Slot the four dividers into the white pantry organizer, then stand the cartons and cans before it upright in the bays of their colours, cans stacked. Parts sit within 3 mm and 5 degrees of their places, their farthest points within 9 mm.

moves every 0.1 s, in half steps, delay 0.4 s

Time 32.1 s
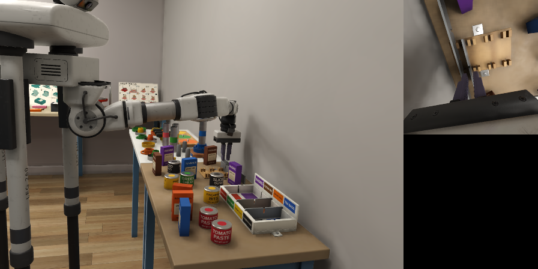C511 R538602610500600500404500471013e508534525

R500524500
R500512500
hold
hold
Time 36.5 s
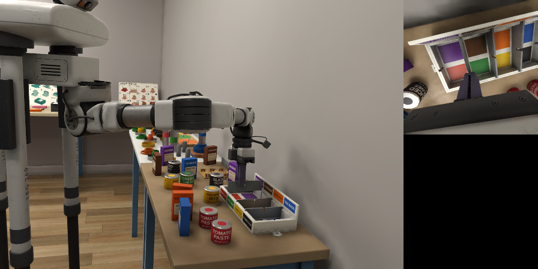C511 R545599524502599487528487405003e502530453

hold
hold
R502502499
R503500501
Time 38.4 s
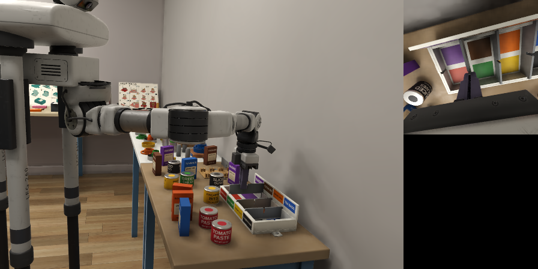C511 R547602524499600500528501404003e500535448

R500524500
R500520500
R500516500
R500514500
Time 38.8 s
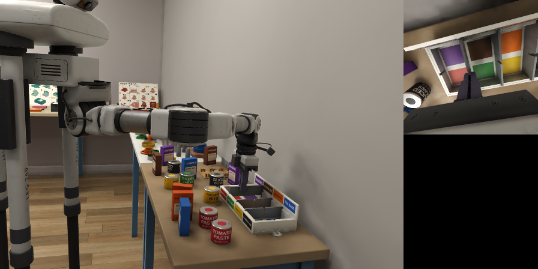C511 R547604524499600500528500404003e501536448

hold
hold
R500506500
R500504500500500500510
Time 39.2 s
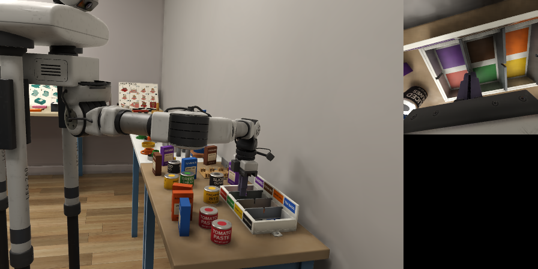C511 R546608524499600500528500404003e501538448

R500502500
hold
hold
hold
hold
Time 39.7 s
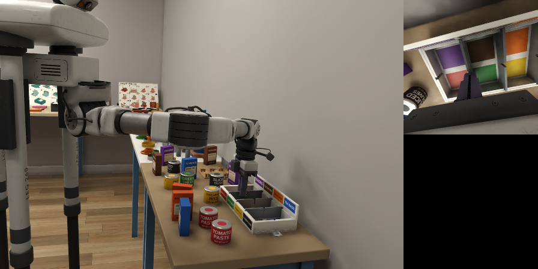C511 R546608524499600500528500404003e501538448

R500488500
R500474500500502500500
R499460503502510499500
R499456506502520499539
R499456513502530499500
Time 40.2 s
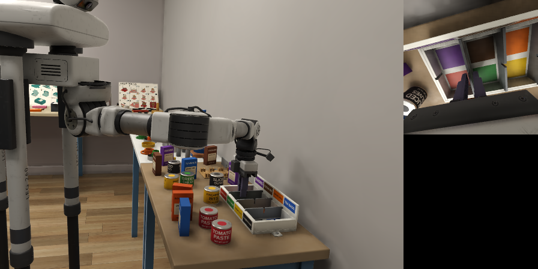C511 R546608524499600500528500404013e501538448

R500462522503536501500
R498466534503538501500
R498470544502538499500
R497476554502536499500
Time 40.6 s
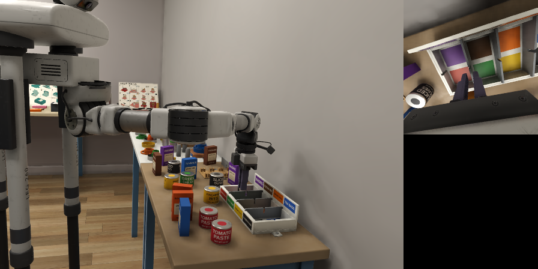C511 R546601525499600501520501402013e500535448

R496480564502536499500
R496484574502538499500
R497488583502538499500
R495492584502536499500
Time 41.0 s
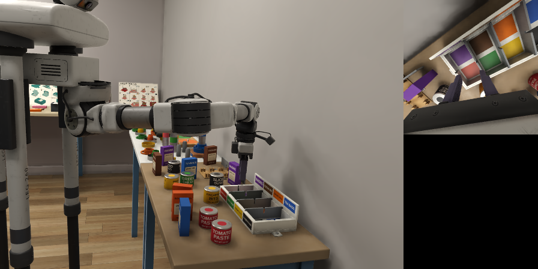C511 R546593532500600502493502400049e502530452

R495494580502536499500
R495496577502536499500
R497498576502536499500
R496498581502536499500
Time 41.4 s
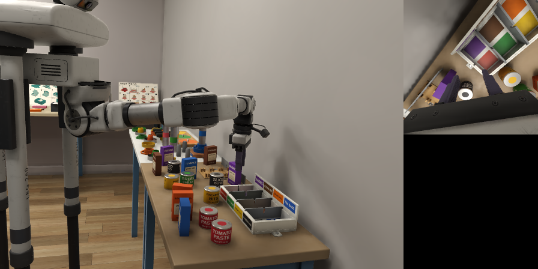C511 R546590547502600503466503406052e507528464

R496498586503536498500
R495500587503536498500
R495504584502536499500
R496508574502536499500
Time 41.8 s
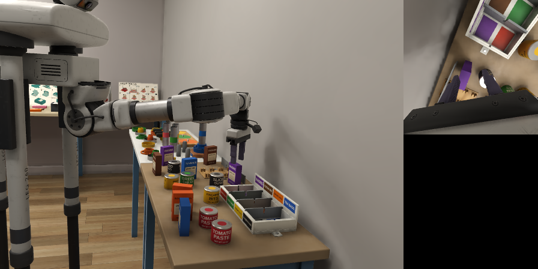C511 R545589564503600503442504419052e511526479

R496512560502536499500
R498516544502538499500
R498522534503536498500
R501522521502530496500
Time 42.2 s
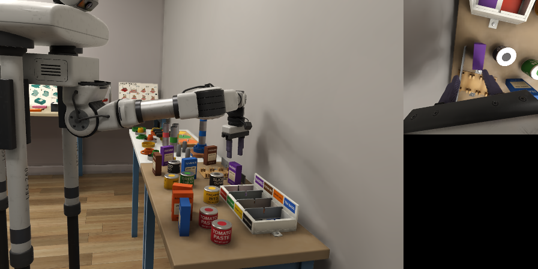C511 R544589583505600503422506438052e513526496

R501518509502524499500
R499510503500514500500
hold
hold
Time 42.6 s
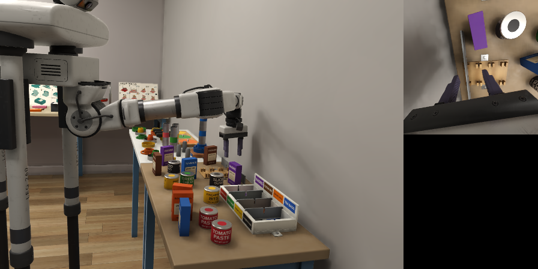C511 R544592593506600503408507461052e512528506

hold
hold
hold
hold
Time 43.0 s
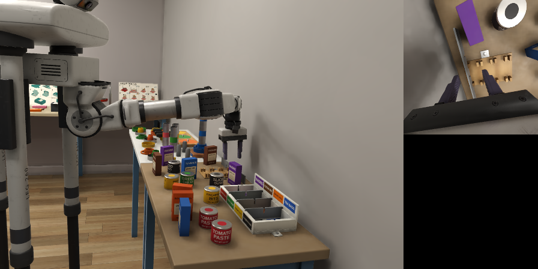C511 R544595595507600502404508472052e512529508

R509506496500500500472
R519514492
R524524489
R522532490
R516538495
R506538498500500500500
R500540500
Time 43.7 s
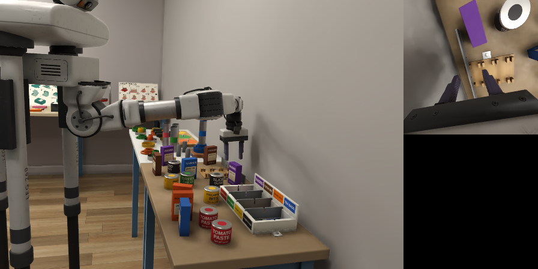C511 R546596594508600502404508472052e512530508

R500536500500500500476
R500524500
R500512500
R500508500
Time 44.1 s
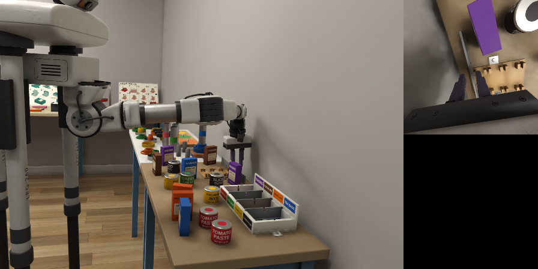C511 R549604592507600502404508472024e513534508

hold
hold
R500496500
R500480500
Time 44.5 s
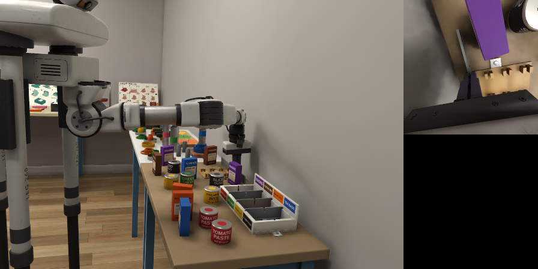C511 R549608592507600502404508472003e513536508

R502454499
R501432494
R501418480501500502500
R503414460499500503500
R506426436
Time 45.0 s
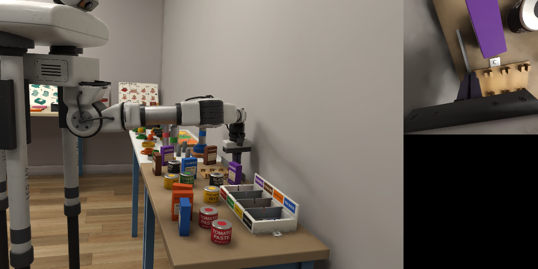C511 R549606592507600502404507472003e513536508

R509444418499500503500
R512466404498500504500
R511484400
R511496395499500503500
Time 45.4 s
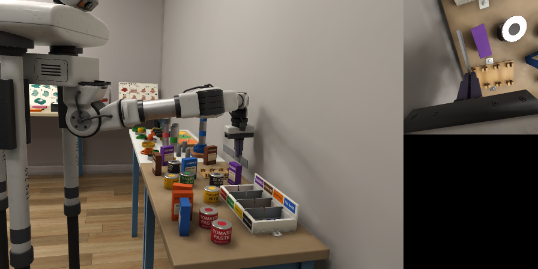C511 R549589586506600502404507472003e512527503

R511500395499500503500
R512502397
R512504397
R512504397499502503500
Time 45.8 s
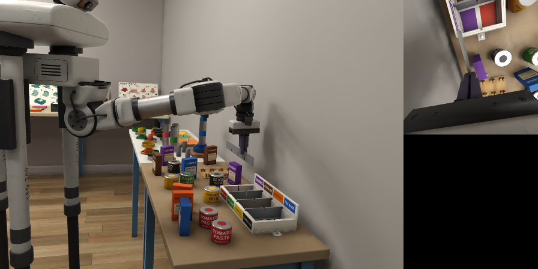C511 R551582566505600502404505472003e511522486

R511504395498500504500
R512506397
R512508397
R510516398
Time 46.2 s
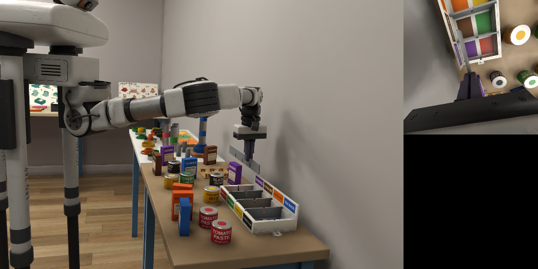C511 R553583543504600502404504472003e507521467

R511526402499502503500
R509542418
R507552438499500503500
R504546466498500501500
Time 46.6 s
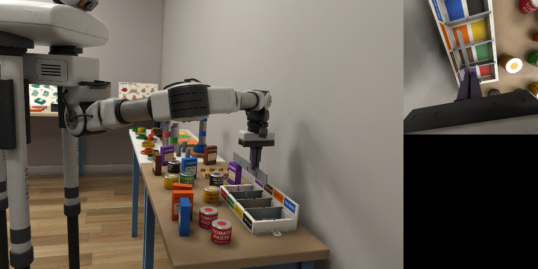C511 R556584521502600501404502472003e500522451

R501532487498500501500
R501516497
hold
hold
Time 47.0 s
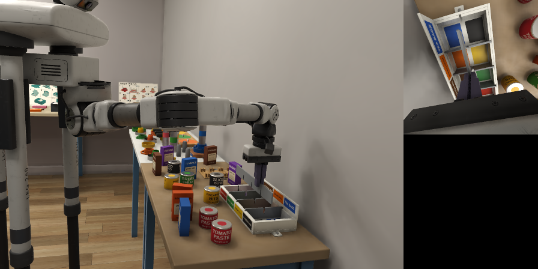C511 R557593505500600501404500472003e494527441

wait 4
R499510498503500501500
R499518498
R499520498503500501500
R498514501
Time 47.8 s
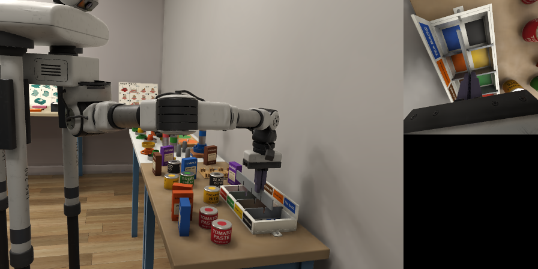C511 R557597504500600500404500472003e494529440

R497514499
R496514498
R494514499
R493514497
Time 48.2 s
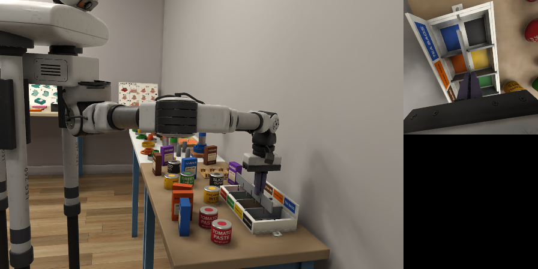C511 R557599504500600502404501472003e494530440

R492514498
R496504498
R498500494
R502500492496500501500
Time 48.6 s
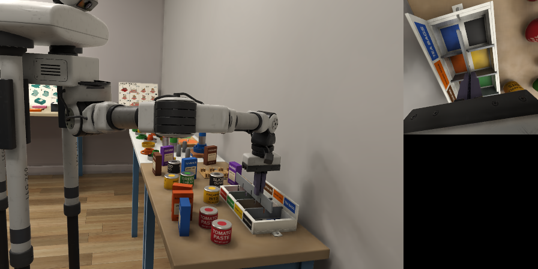C511 R556599504500600502404501472003e494530439

R503502493
R502502496
R504502499
hold
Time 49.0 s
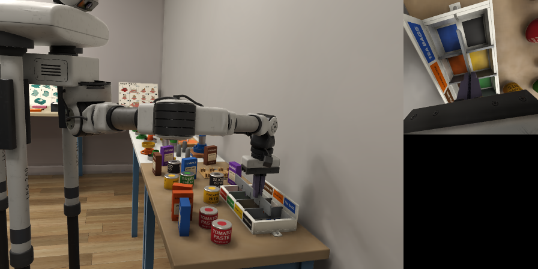C511 R556601503500600502404501472003e493531438

R506502501
hold
R501504502
R497504502
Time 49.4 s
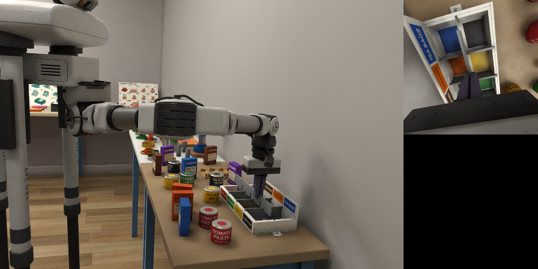C511 R557601503499600502404500472003e494531439

R497504502
hold
hold
R500502500495498508500
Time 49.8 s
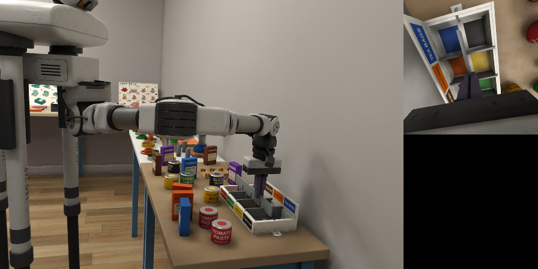C511 R557601503499600501404500472003e494531439

R502502499493498519500
R503502498493498519500
R503502498494498513500
R503502498495500508500
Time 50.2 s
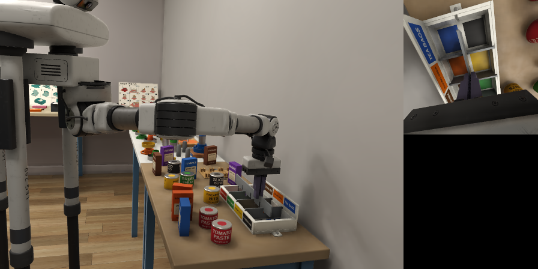C511 R556601503499600501404499472003e494531439

R503502501497502502500
R503502501499504496500
R503502501501504490500
R500502500500502486500
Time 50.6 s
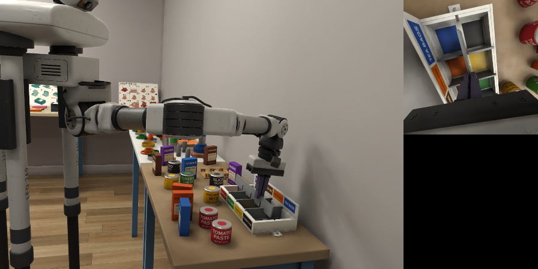C511 R557601503486599498405486472003e498532445

R496502501502500482500
R497504502502498484500
R497504502501500490500
R497504502499500496500
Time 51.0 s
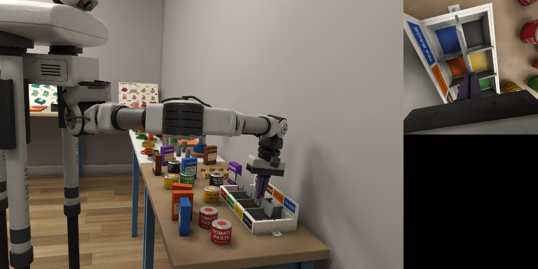C511 R557601503490599499404490473003e498532444

hold
hold
R499502498501500490500
R499502496505502482500
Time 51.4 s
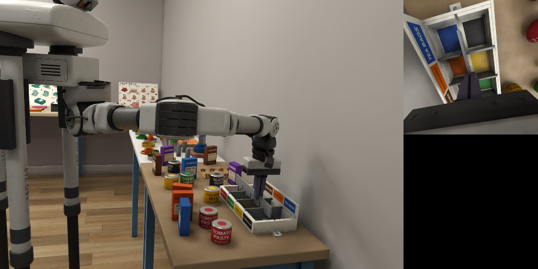C511 R556602503499600501404500473003e494531440

R499502496504502481500
R499502496503502486500
R498502497502500492500
R498502497501498497500
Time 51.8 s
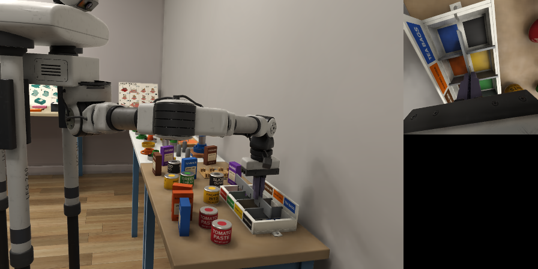C511 R556602503504600503404505473003e493531438

R498502497499496503500
R497502499497496507500
R500504500496498512500
R503504501494500516500
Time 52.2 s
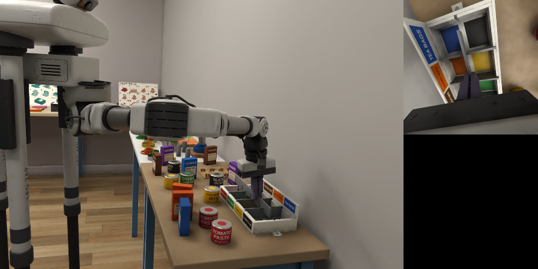C511 R556602503513599505405514473003e489531434

R502504503494500516500
R502504503495500510500
R502504503496500505500
hold
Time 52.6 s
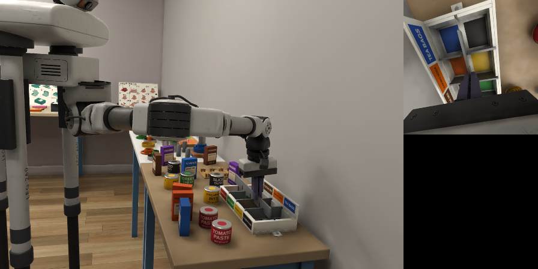C511 R556602503507600504404507472003e490531435

hold
R498494501
R498486501
R501478502
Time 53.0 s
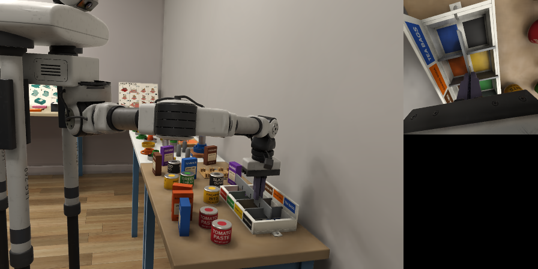C511 R556602503500600502404500472003e494532439

R501474502
R502474503
R502480503
R502490503
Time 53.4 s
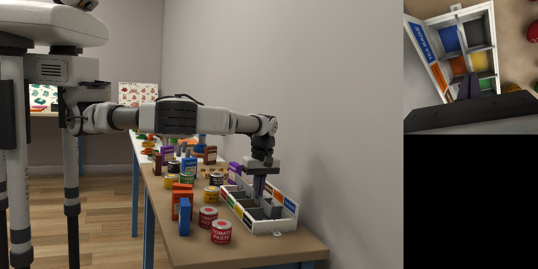C511 R556601503500600501404500472003e494531439

R501496502
hold
hold
hold
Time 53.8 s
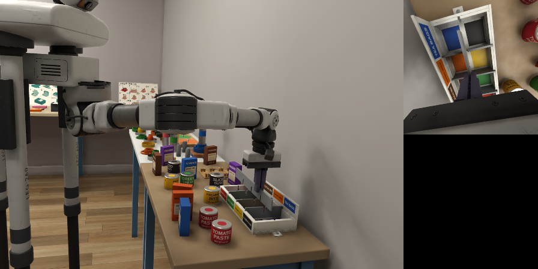C511 R557596504500600501404500472003e494528440

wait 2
R497506499
R494514499501502502500
R494516499
R496516501503500501500
R497514499
R497514499
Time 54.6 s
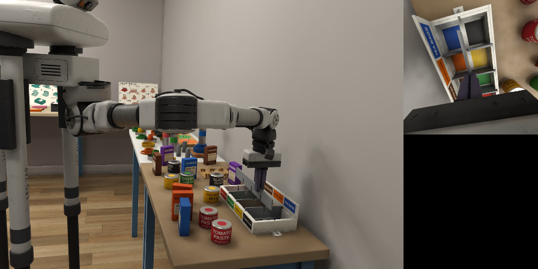C511 R557596504500600501404500472003e494528440

R500510500
R501504502
R504500502
R504500502
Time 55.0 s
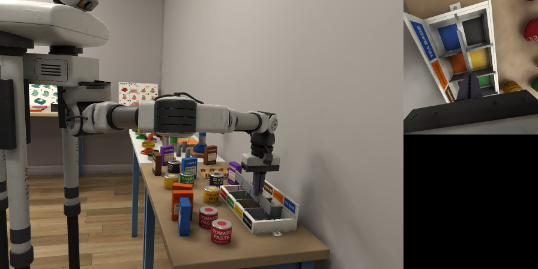C511 R556599504500600502404501472003e493530439

R504500502
R506500501500500500500
R505500497
R503500493499500498500
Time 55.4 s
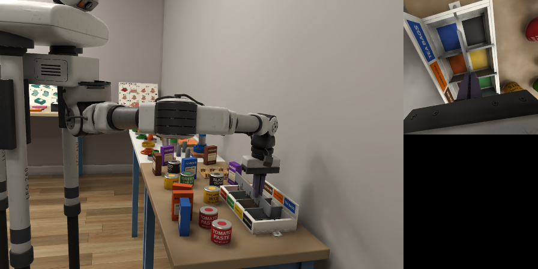C511 R556601504499600502404500473003e494531439

R500502493496500498500
hold
R499502498
R496500498
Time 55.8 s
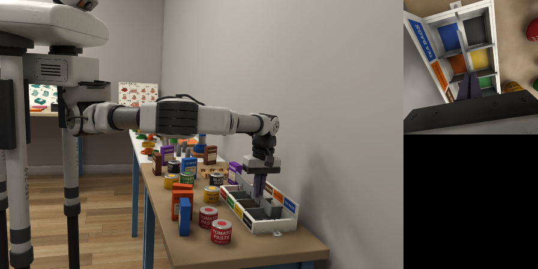C511 R557601504499600502404499472003e494531440

R494500499
R496500501
R499502503
R501504504
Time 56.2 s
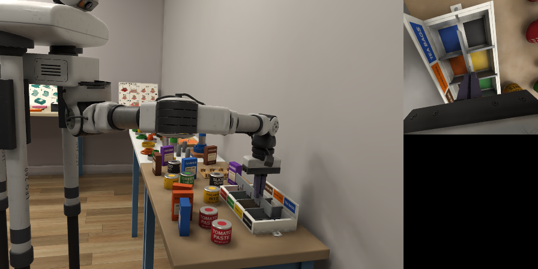C511 R557601503500600500404500472003e494530440

hold
hold
hold
R500506500
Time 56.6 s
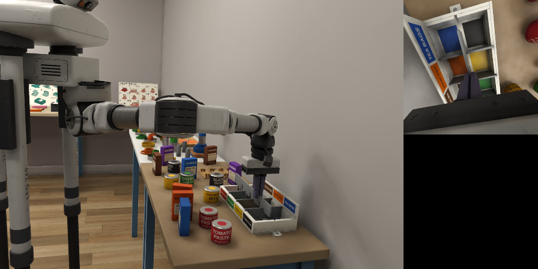C511 R556601503500600500404500472003e494530440

R502514499
R502522499
R501526497
R502534496
R502540496
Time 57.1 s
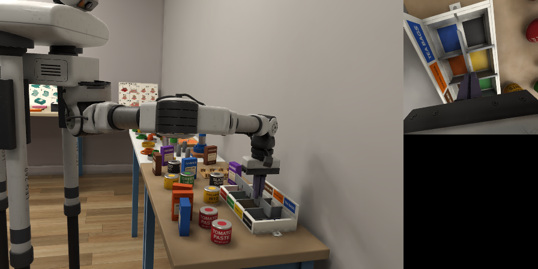C511 R556602504500600500404500472003e494531440

R502546496
R501546497
hold
hold
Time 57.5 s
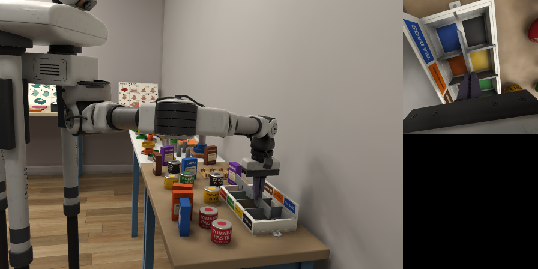C511 R556603504500600501404500472003e494532440

hold
R501522497
R501512497497500499500
R501498497494500499500
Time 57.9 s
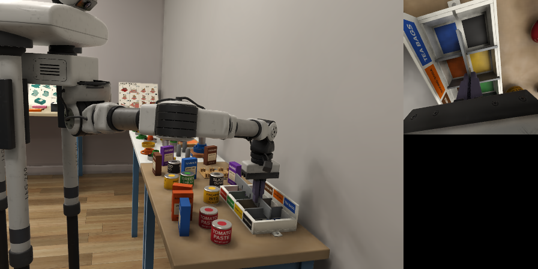C511 R556605504500600500404500472003e495533440

R501484497493500497500
R502470496492500495500
R503466493493500497500
R506476484
R511490474
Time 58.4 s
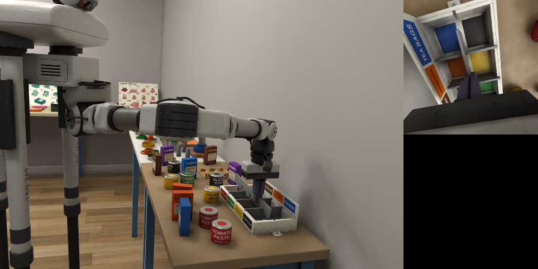C511 R556605504500600500404500472003e494532440

R510500472
R508502476
R504500488
hold
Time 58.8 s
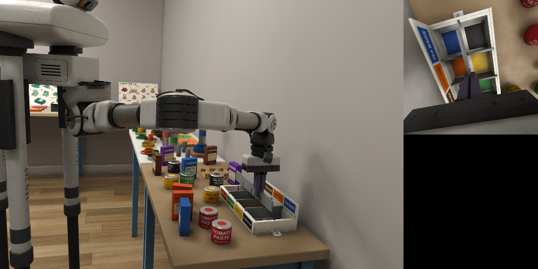C511 R557599502502600495404501472003e494528441

R500500500
hold
hold
hold
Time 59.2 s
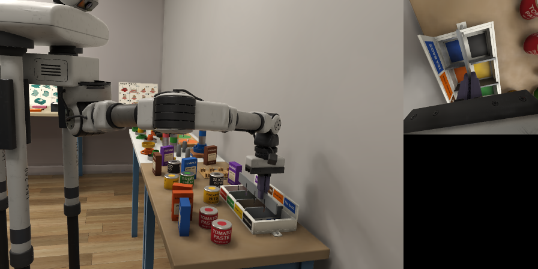C511 R559599497502600495404500472003e493528439

hold
R500506500
R499512498503500501500
R501516497
R501514497
R500514500501500502500
R500512500
R498510501
